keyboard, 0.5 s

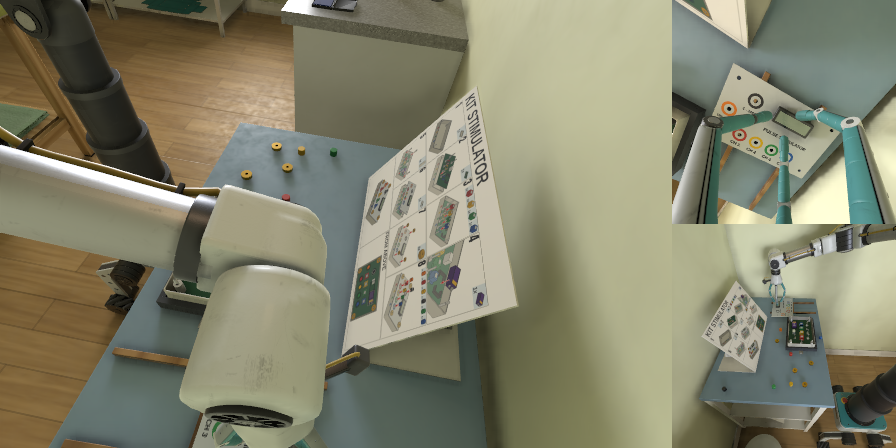R -29 500 67, -1 100 0, -13 0 -99, 42, tips 0 -27 200, 24 14 200, -23 14 200. Base. Camera 557, 6 78 62, 100 -8 0

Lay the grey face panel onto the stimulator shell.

> f17
